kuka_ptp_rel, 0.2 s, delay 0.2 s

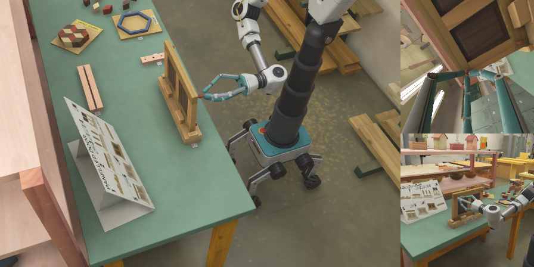R joints 31 10 -95 87 -59 -88 -17, 541 116 239, 100 -1 0, 1 87 -50, 9, tips 0 -12 200, 9 6 200, -8 5 200. Torso joints 525. Base. Camera 1004 1026 1374, -26 -53 -80, -93 37 6

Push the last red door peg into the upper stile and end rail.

GRIP(0.0)
SET_thumb({thumb_x 0.0, thumb_y 1.0, thumb_z 0.1})
SET_index({index_x -0.1, index_y -0.1, index_z -0.7})
